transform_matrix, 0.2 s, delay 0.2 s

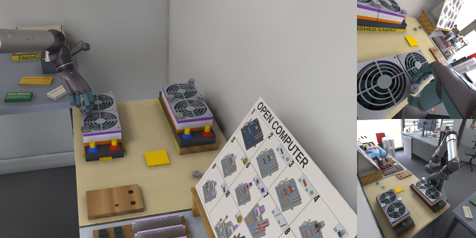R 474 239 98, 0 0 -100, 34 -94 -1, 36, tips 15 21 124, 24 72 125, 6 72 125, -10 41 62, -22 40 57. Base. Camera 246 -1001 848, 36 76 -54, 91 -41 2
matrix: 0.940 0.341 -0.005 0.474 0.341 -0.940 0.004 0.239 -0.003 -0.006 -1.000 0.098; gripper: 0.036; thumb: 0.015 0.021 0.124; index: 0.024 0.072 0.125; middle: 0.006 0.072 0.125; ring: -0.010 0.041 0.062; little: -0.022 0.040 0.057
base: 0.000 0.000 0.000

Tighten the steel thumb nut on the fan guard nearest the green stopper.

matrix: 0.205 0.979 -0.005 0.473 0.979 -0.205 0.004 0.240 0.003 -0.006 -1.000 0.098; gripper: 0.037; ring: -0.010 0.041 0.064; little: -0.022 0.040 0.059
